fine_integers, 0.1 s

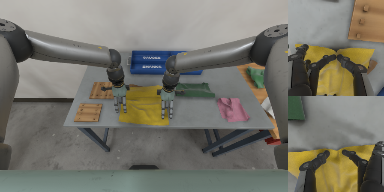R 535 -129 18, 2 0 -100, -100 -1 -2, 31, tips 0 -26 145, 23 100 131, 0 23 146, -23 102 129. L 544 131 42, 1 0 -100, 100 1 1, 0, tips 0 11 144, 23 -78 145, 0 -6 144, -23 -78 145. Base. Head 0 54. Camera 129 0 665, 58 0 -81, 0 -100 0
53454,-12856,1829,-22290,22031,-216,3142,0,-2575,14530,2303,10038,13120,0,2337,14610,-2303,10238,12887,54392,13091,4239,22075,22261,142,0,0,1129,14369,2303,-7779,14482,0,-612,14376,-2303,-7831,14476,0,0,0,-7,9487

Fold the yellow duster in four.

53385,-12891,1590,-22297,22025,-235,4250,0,-2642,14521,2303,10248,12905,0,3367,14805,-2303,10229,12911,54408,13080,4238,22076,22262,143,0,0,-56,13844,2303,-7833,14462,0,956,13599,-2303,-7793,14493,-8,-15,-1,-26,9487
